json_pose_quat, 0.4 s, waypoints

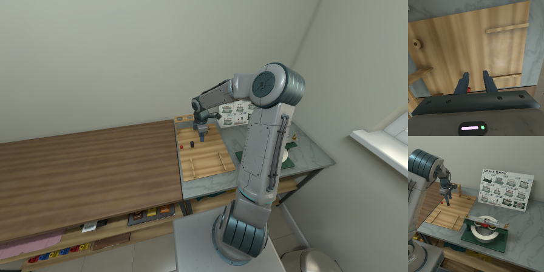R 530 11 128, 0 0 -100, -100 6 0, 33. Base. Head -14 46. Camera 2 130 695, 68 -17 -72, -25 -97 0
{"arm": {"position": [0.530, 0.011, 0.128], "rotation": [0.001, 0.685, -0.729, -0.002], "gripper": 0.033}, "base": [0.000, 0.000, 0.000], "head": [-0.248, 0.799]}

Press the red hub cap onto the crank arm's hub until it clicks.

{"arm": {"position": [0.580, 0.129, 0.059], "rotation": [-0.002, 0.682, -0.732, 0.001]}}
